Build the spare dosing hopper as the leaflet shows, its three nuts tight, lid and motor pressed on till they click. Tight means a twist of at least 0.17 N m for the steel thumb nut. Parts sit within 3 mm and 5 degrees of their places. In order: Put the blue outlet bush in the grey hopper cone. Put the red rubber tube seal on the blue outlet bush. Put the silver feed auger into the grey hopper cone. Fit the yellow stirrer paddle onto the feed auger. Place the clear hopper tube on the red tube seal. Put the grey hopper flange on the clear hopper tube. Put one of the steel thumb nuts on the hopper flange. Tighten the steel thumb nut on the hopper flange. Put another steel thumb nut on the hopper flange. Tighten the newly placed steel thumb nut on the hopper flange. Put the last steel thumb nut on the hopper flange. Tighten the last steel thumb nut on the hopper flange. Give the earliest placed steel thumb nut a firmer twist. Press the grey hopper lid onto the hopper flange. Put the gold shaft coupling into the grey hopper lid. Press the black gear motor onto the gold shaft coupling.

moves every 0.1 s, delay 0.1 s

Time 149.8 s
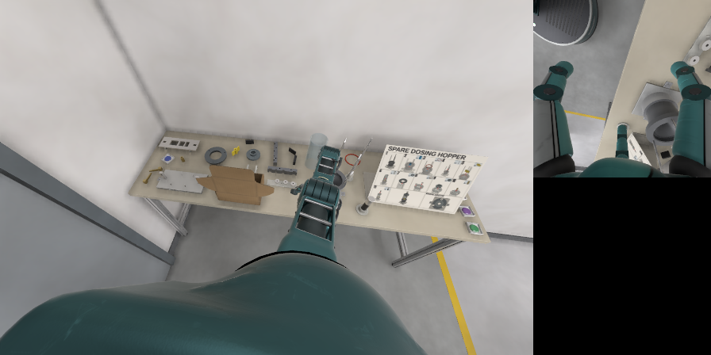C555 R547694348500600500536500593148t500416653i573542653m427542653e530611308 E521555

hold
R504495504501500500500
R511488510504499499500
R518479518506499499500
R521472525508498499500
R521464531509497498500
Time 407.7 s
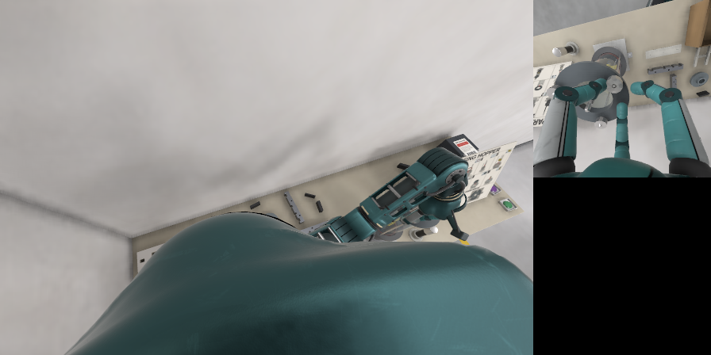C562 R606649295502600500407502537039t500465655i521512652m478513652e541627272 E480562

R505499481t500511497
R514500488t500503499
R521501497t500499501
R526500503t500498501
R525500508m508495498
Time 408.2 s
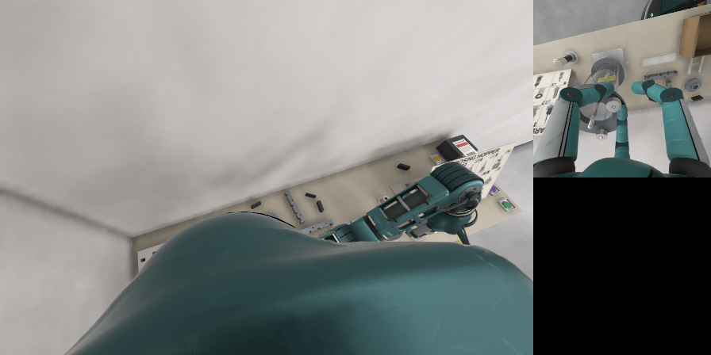C562 R611649288500600500407500537038t500477652i522513653m471517654e546626269 E480562

R518501512t500499500m511494497
R505500517
R494499520m501499500
R486498519m499501501
R480500520
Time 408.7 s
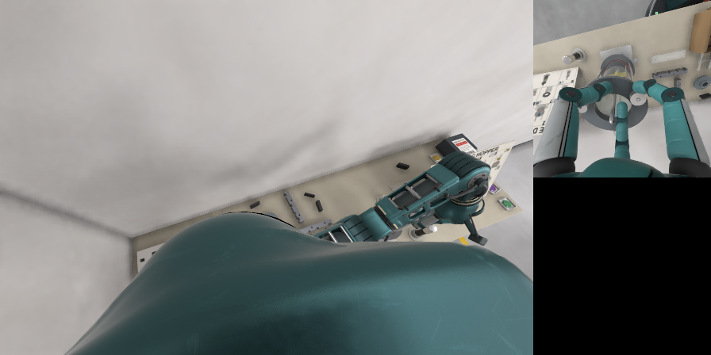C562 R616650295500600499407501538035t500475653i526515654m480512652e547621274 E480562

R480501513i491495497
R481501502i492495497
R484500488i498499500
R488499480
R492501474i501501501
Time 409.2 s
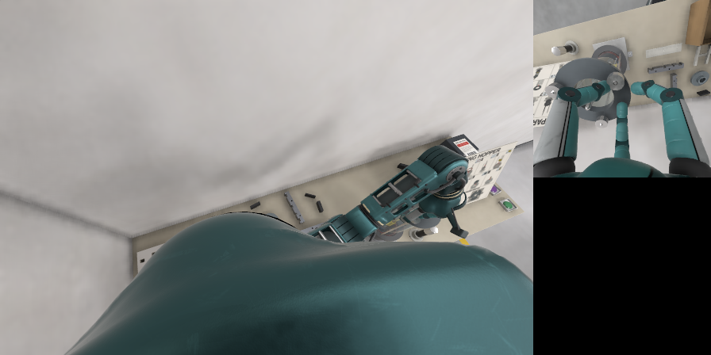C562 R607649297502600501407502537035t500471654i521512652m479512653e541626273 E480562

R495501474t500510497
R504499481t500510497
R515499488t500503499
R521501497t500499501
R526501503t500498501m502499499
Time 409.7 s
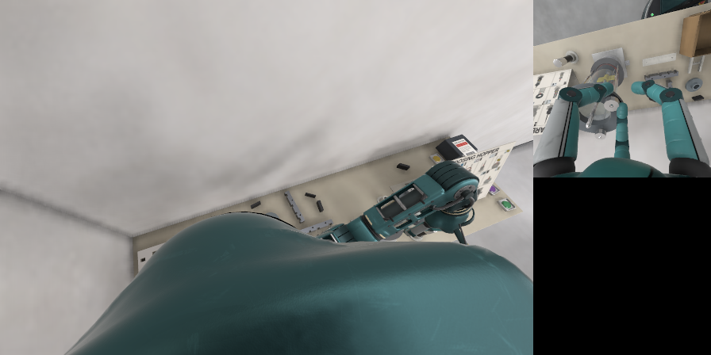C562 R609649289500600500407500537034t500477652i521512653m477514653e544627270 E480562

R526502508
R519501512m510494496
R506499517
R494498520m501499500
R485499519m499501501
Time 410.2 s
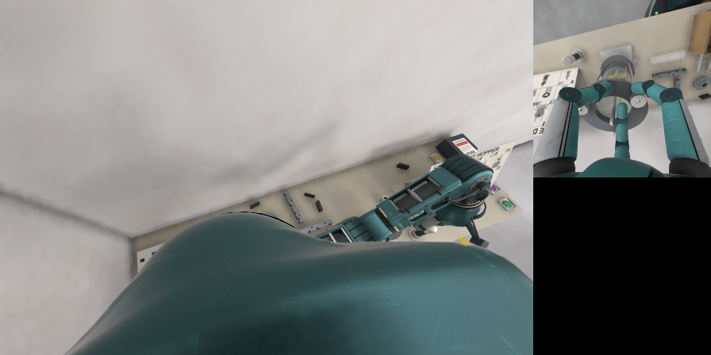C562 R616650294500600500407500538033t500475653i522513653m480512651e547621273 E480562

R479500520i496498498
R479501514i491495497
R480501503i492495497
R484501489i498499499
R488499480
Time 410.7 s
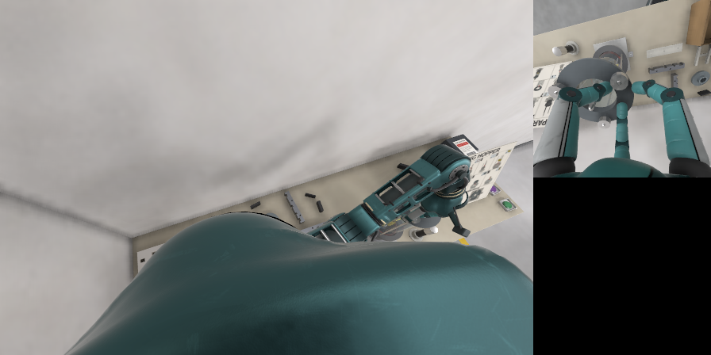C562 R608650298501600500407501538034t500474653i521512652m479512652e543625273 E480562

R492500473t500505499i501501501
R496501472t500510497
R504499480t500511497
R514500488t500503499
R521501498t500499500
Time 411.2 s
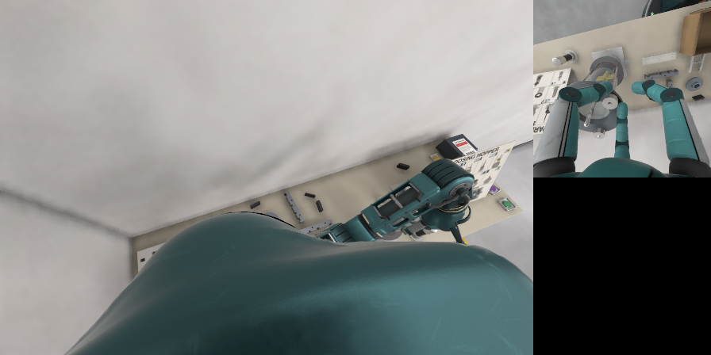C562 R608649290501600500407501538033t500476652i522513653m478512652e542628270 E480562

R526501503
R526501508m507496498
R519501512m510494497
R506499517m506497498
R494499520m501500500
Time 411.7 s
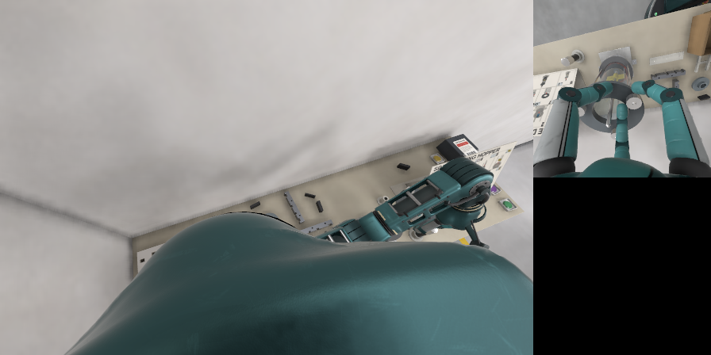C562 R616650292500600500407500538034t500475652i522513653m478513652e547622271 E480562

R485499519
R480500520
R479500513i491495497
R480501502i491495497
R484501489i497499499
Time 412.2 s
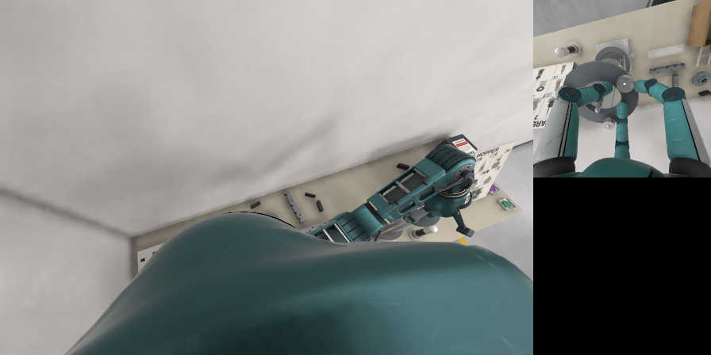C562 R611649299501600500407501538034t500475652i523514653m479512652e545623275 E480562

R488500480i501500500
R492501473
R495501472t500510498
R504499480t500511497
R514499489t500503499
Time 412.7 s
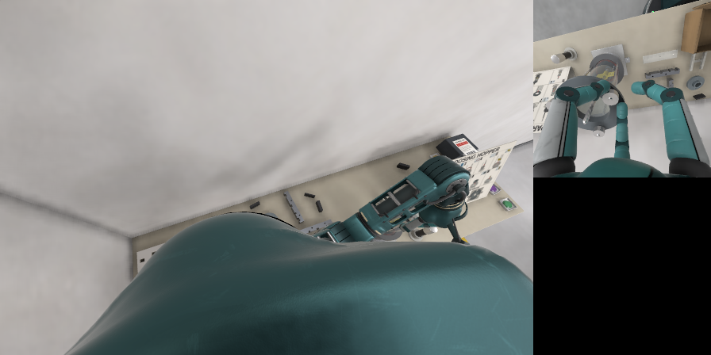C562 R606650291501600500407501537034t500473653i522512652m479512652e540628271 E480562

R521501498t500499500
R527501504
R527501508
R519501511m509495497
R506500517
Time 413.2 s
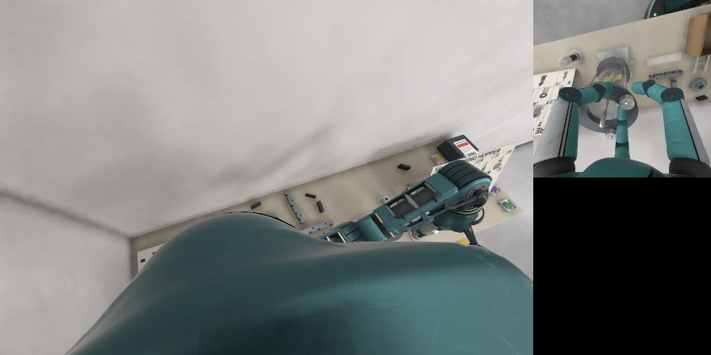C562 R615650289500600500407500537036t500475652i522513652m475515654e547624269 E480562

R494498520m501499500
R485498519
R480500520
R479501513i491495498
R481501502i492495498
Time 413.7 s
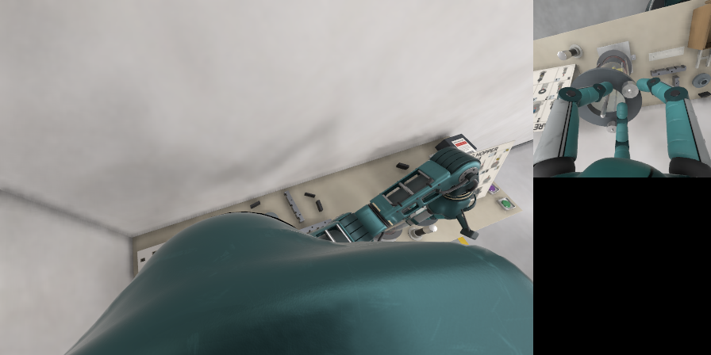C562 R613650299501600500407501538038t500475652i528516654m479512652e546623276 E480562

R485501489i497499500
R488500482i501500500
R489500482
Rt500509498
Rt500512497
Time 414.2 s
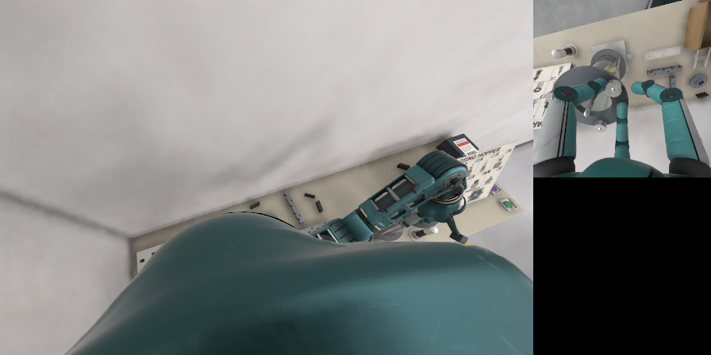C562 R605650294502600500407501537040t500466654i522512652m479512653e539627272 E480562

Rt500514497
R497501504t500515496
R498501504t500516496
R499501497t500517495
R500500489t500516494
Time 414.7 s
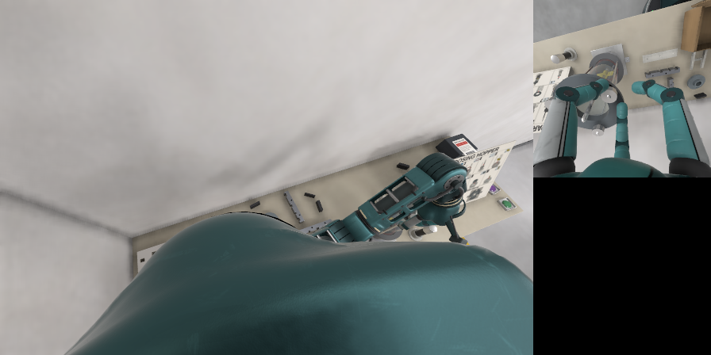C562 R605650293501600499408501539038t500469654i522513652m479512653e540628272 E480562

R505500487t500514495
R513499488t500507497
R520500494t500494502
R524500500t500490503m501499499
R525501506t500491503m506496498
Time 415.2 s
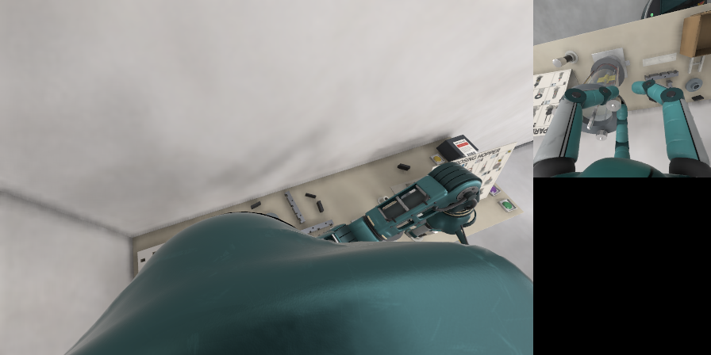C562 R611650288500600500407500537033t500484649i522513652m472516654e545626269 E480562

R520501511m510494497
R508500516m509495497
R497499520m502499499
R487499519m499501500
R481500520i496498499m498501501
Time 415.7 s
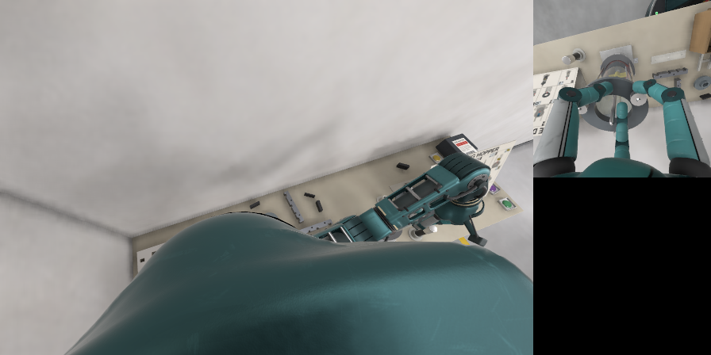C562 R616650294500600499407501538035t500475652i525515653m480511651e547621274 E480562

R479500515i491495498
R480501505i490494497
R483501492i496498499
R487500482i501500500
R491501474
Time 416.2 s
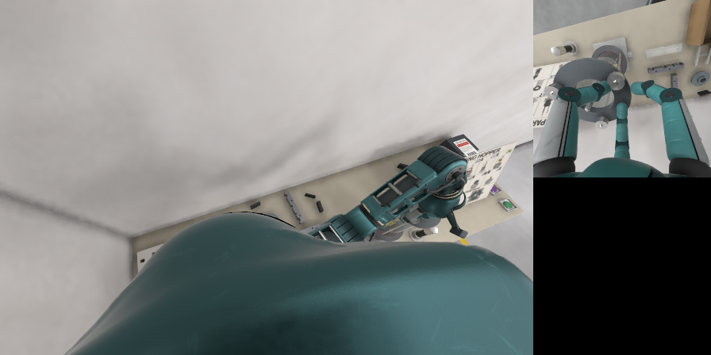C562 R607650298502600500407501537035t500472653i520512652m478513652e542626273 E480562

R494501471t500509498
R502500478t500511497
R512500486
R520501496t500499500
R526501502
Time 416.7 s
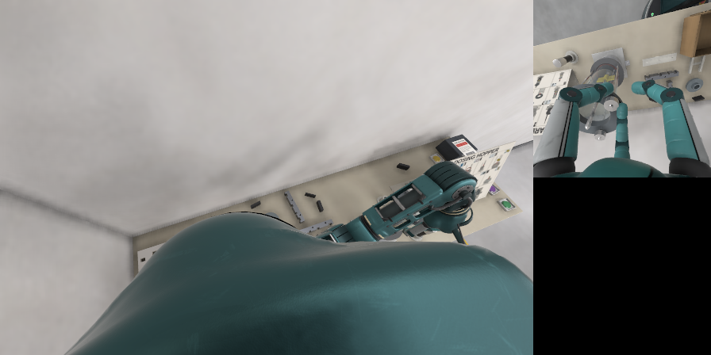C562 R609650289500600500407500537034t500477652i522513652m477514653e544628270 E480562

R527500507
R520501511m510494497
R508500516m508495497
R497499520m504498499
R488499519m499500500
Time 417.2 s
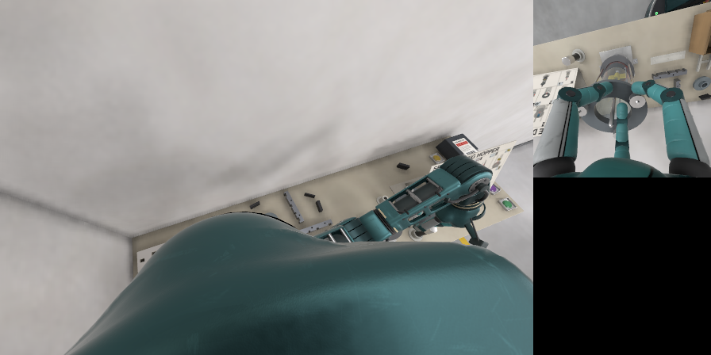C562 R616650293500600500407500538033t500475652i522513652m479512652e547622273 E480562

R481500520m498501501
R479501515i491495498
R480501505i491495497
R483501491i497498499
R487499481
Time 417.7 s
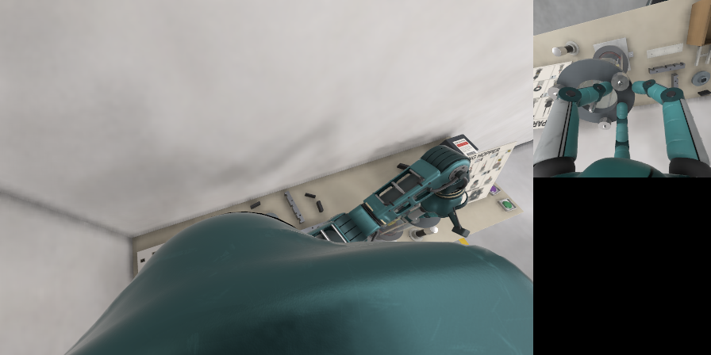C562 R609650298501600500407501538033t500475652i522512652m479512652e543625274 E480562

R492500474i501501500
R495501471t500509498i501501501
R502500478t500511497
R512500486
R520501496t500501500
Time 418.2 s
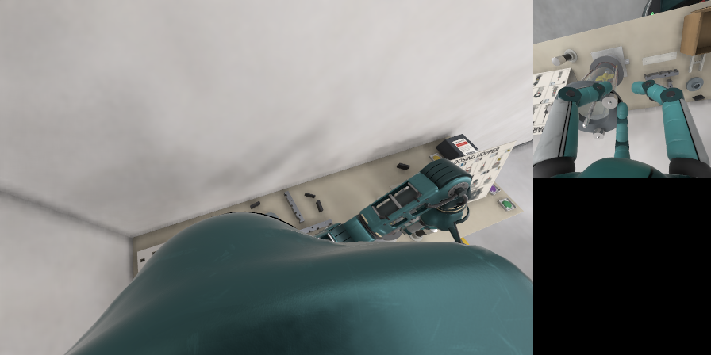C562 R607650290501600500407501538033t500475652i522513653m479512652e542628270 E480562

R525501502t500498501m501499500
R528500508
R523501512m509495498
R511501516m508495497
R498500519m504498499
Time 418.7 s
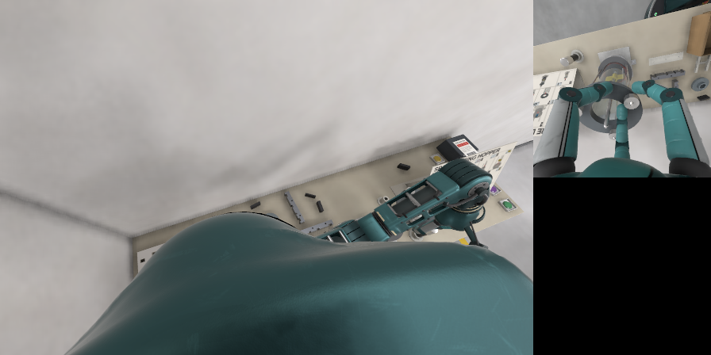C562 R616650291500600500407500538035t500475652i522513653m477513653e547623271 E480562

R487499519m501500500
R480500520i497498499m498501501
R476501517i493496497
R478500507i491495496
R483501493i496498498
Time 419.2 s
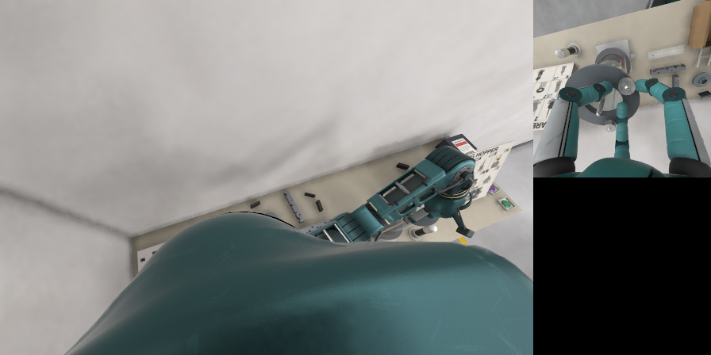C562 R611650299501600500407501537035t500475652i524514653m479512652e545624275 E480562

R488500482i500500501
R492500474t500504499i501501501
R495501467t500507498
R500500471t500511497
R509500482t500508498
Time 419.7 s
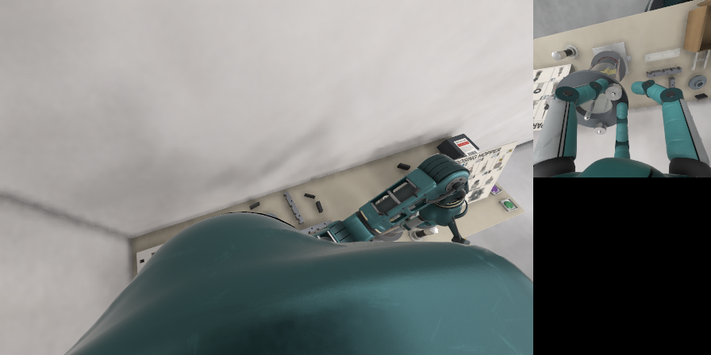C562 R606650291501600500407501537036t500471653i522512652m478513653e539628269 E480562

R513500503t500501500
R513501519t500498501
R512501520m503498499
Rt500498500
R500499500
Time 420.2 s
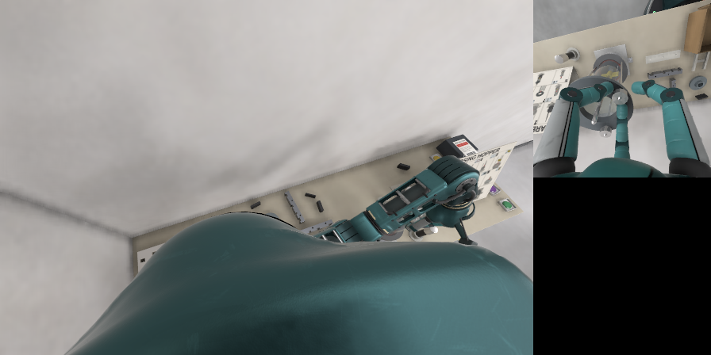C562 R611650293500600500407500538033t500476653i522513652m478513652e544625271 E480562

hold
Rm499500500
hold
R502501502
R502502502
